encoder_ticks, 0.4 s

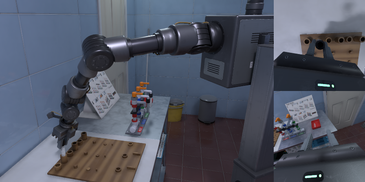R joints 80 54 -124 105 20 -7 -104, 605 -214 293, 66 67 -35, 71 -70 0, 48. L joints 64 87 -122 73 -16 1 -54, 305 793 111, 27 23 -93, 64 -76 0, 25. Torso joints 931. Camera -646 788 682, 88 -35 -33, -37 -93 -1
2964,2662,642,3244,2276,1967,864,48,2779,3032,661,2873,1866,2058,1432,25,931

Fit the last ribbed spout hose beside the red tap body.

2964,2662,642,3243,2276,1967,865,48,2870,3139,786,2995,1669,1997,1353,0,931
